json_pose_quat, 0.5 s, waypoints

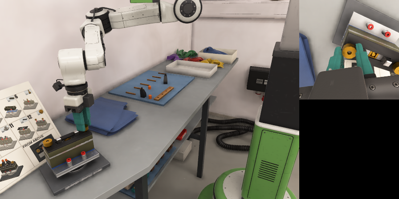R 500 492 1003, -1 0 -100, -25 97 0, 27. Base. Camera -35 934 1397, 47 -78 -42, -86 -50 -3
{"arm": {"position": [0.500, 0.492, 1.003], "rotation": [0.003, 0.127, -0.992, -0.001], "gripper": 0.027}, "base": [0.000, 0.000, 0.000]}

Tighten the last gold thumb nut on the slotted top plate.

{"arm": {"rotation": [0.001, -0.378, -0.926, 0.000], "gripper": 0.000}}
